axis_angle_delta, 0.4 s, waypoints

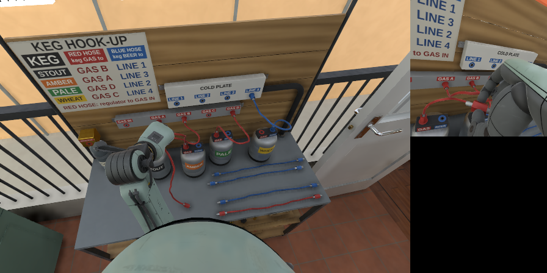R 531 133 408, 38 18 -91, 81 -55 23, 5, tips 21 39 128, 24 71 130, 8 54 75, -14 52 68. Base. Camera 106 -6 953, 63 -5 -78, -9 -100 0

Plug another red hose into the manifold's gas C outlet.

position: 3.2 -5.6 0.8; rotation: -0.19 -0.27 -0.94 16.1; gripper: 0.0; thumb: 0.2 1.2 -0.5; index: 0.2 -1.1 -0.5; middle: 0.0 -0.1 0.1; ring: 0.0 0.0 0.0
base: 0.0 0.0 0.0
